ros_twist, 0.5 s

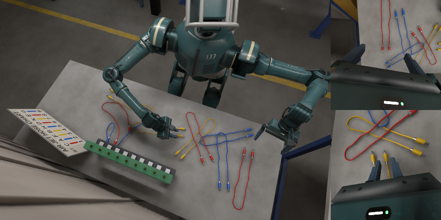R 422 9 845, -15 60 -79, 97 23 -1, 28. L 376 427 1038, 35 -5 -93, -19 -98 -1, 110. Base. Camera 744 116 1935, -36 -18 -91, -37 93 -3

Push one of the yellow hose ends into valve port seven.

right_twist: {linear: {x: -0.012, y: 0.036, z: -0.046}, angular: {x: -0.01, y: -0.02, z: 0.03}}
right_gripper: {position: 0.028}
left_twist: {linear: {x: 0.000, y: 0.000, z: 0.000}, angular: {x: 0.00, y: 0.00, z: 0.00}}
left_gripper: {position: 0.110}
cmd_vel: {linear: {x: 0.000, y: 0.000}, angular: {z: 0.000}}
